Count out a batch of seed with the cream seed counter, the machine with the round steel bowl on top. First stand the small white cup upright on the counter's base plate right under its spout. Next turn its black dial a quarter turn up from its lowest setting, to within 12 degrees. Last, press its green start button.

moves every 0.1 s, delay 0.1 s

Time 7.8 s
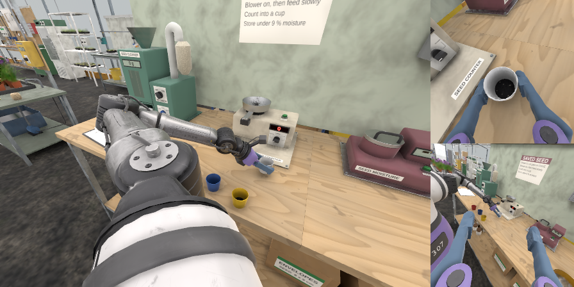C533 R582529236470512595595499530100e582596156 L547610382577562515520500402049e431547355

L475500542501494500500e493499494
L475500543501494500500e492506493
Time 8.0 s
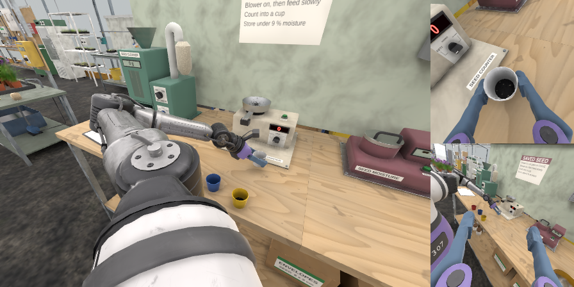C533 R582529236470512595595499530100e582596156 L543610388577562518523500403049e430547354

L476500543500494500500e495509495
L475500543500493500500e497511496
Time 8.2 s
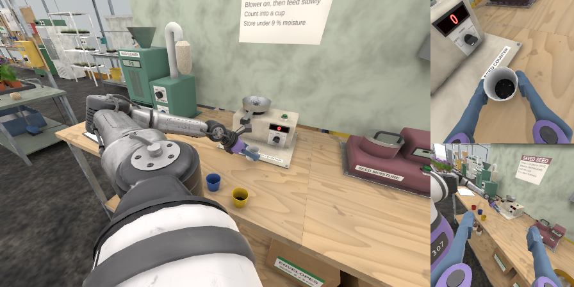C533 R582529236470512595595499530100e582596156 L538609398576562522527500404049e428548353

L475500543500492500500e498511497
L476500541500492500500
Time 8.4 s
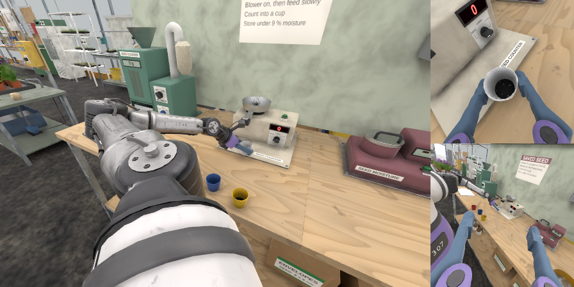C533 R582529236470512595595499530100e582596156 L532610407575562525532500405049e428551352

L480501534500493500500
L485500525501494500500
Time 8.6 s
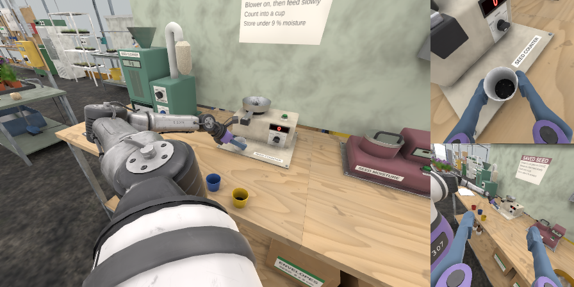C533 R582529236470512595595499530100e582596156 L527609416573562529538499407049e428552351

L492500514501496500500
L497500505
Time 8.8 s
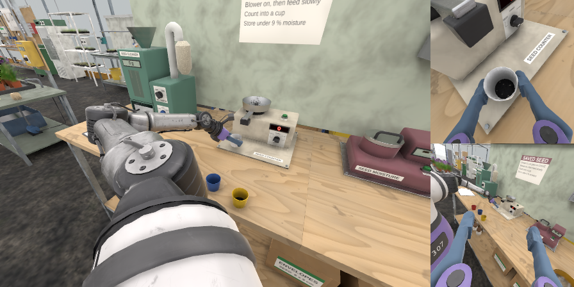C533 R582529236470512595595499530100e582596156 L524609422572561533542500409049e428553351

hold
L500500500
